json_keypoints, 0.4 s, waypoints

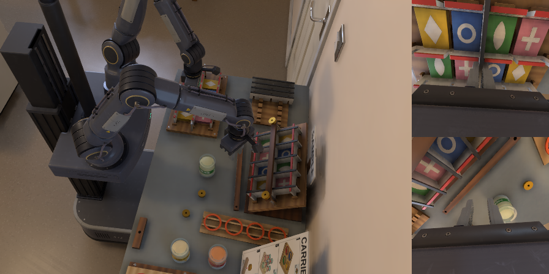R 522 -150 131, 0 0 -100, -64 -76 0, 26. L 341 154 56, 0 0 -100, -6 -100 0, 5. Base. Camera 482 -830 1245, -5 55 -83, 99 11 1
{"right": {"points": [522.4, -150.2, 251.3, 537.1, -132.5, 131.2, 507.3, -167.9, 131.3]}, "left": {"points": [340.9, 154.0, 176.0, 340.3, 141.8, 55.9, 341.8, 166.8, 56.0]}, "base": [0.0, 0.0, 0.000]}

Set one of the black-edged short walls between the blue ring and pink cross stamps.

{"right": {"points": [522.5, -150.2, 251.2, 537.1, -132.5, 131.2, 507.3, -167.8, 131.3]}, "left": {"points": [340.7, 153.9, 170.2, 340.2, 144.1, 50.2, 341.5, 164.4, 50.3]}, "base": [0.0, 0.1, 0.000]}
